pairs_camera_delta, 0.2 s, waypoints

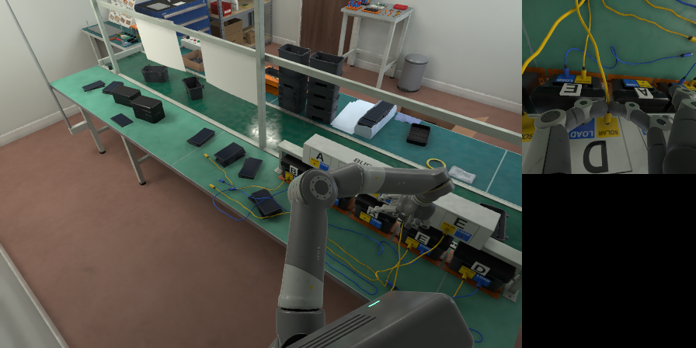R 521 165 1174, 6 50 86, -82 -46 33, 0, tips 0 -14 158, 30 106 170, 0 8 160, -30 107 170. Base. Camera 1868, -3 -74 -68

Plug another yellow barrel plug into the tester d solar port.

position x=+6 y=-4 z=+10 rotation rx=+0.4 ry=+0.1 rz=-0.5 thumb thumb_x=+0 thumb_y=+3 thumb_z=-2 index index_x=+0 index_y=+0 index_z=+0 middle middle_x=+0 middle_y=-6 middle_z=-3 ring ring_x=+0 ring_y=+0 ring_z=+0 | base forward=+0 left=+0 turn_left=+0.0
